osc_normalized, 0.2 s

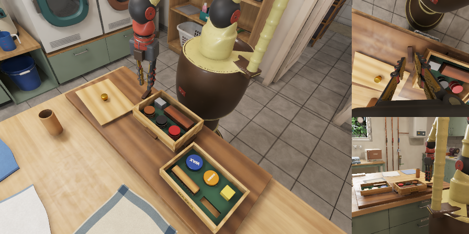R 425 46 987, 0 -1 -100, -58 81 -1, 26. Camera 693 616 1505, -40 -52 -76, -84 53 8

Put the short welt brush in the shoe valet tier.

[0.000, -0.005, -0.091, 0.011, -0.006, -0.001, 0.60]
